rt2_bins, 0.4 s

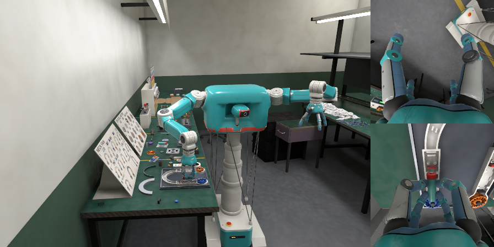R 539 -356 856, 0 -1 -100, -69 72 -1, 23, tips 0 -19 123, 17 0 122, 0 18 123, -18 0 123. L 394 359 1071, 0 0 -100, 0 -100 0, 126, tips 0 73 123, 73 0 123, 0 -73 123, -73 0 123. Base. Camera 1729 -403 1516, -95 3 -30, 4 100 -2

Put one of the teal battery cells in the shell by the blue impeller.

0 127 129 120 108 129 129 238 128 128 128 128 128 128 128 128 128 128 128 128 128 128 128 128 128 128 0 128 128 128 128 128 128 128 128 128 128 128 128 128 128 128
